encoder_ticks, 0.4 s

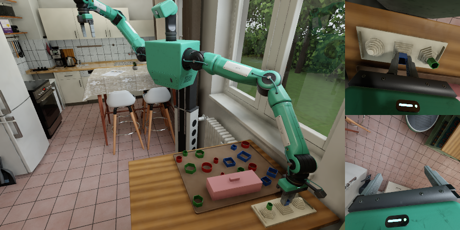R joints 5 128 23 103 -45 104 -154, 397 -419 709, 0 0 -100, 0 100 0, 110. L joints 6 83 -52 51 -62 51 10, 287 862 63, 1 -1 -100, 82 -57 1, 19. Torso joints 853. Base. Camera 996 850 757, -66 -60 -45, -66 75 -2
2103,3502,2315,3223,1535,3230,291,110,2117,2992,1454,2631,1346,2624,2160,19,853,0,0,2048

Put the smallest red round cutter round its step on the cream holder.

2103,3502,2315,3223,1535,3230,291,110,2115,2996,1453,2637,1347,2624,2162,34,853,0,0,2048
